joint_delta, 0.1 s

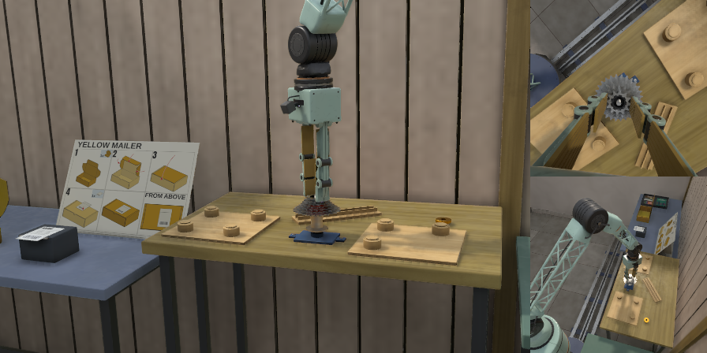R joints 35 41 105 0 33 -80, 651 -434 127, 0 0 -100, 71 -70 0, 49. Torso joints 229. Base. Camera 228 912 463, 37 -90 -21, -93 -37 -4

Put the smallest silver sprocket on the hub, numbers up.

R500502501500495500491 B500500500
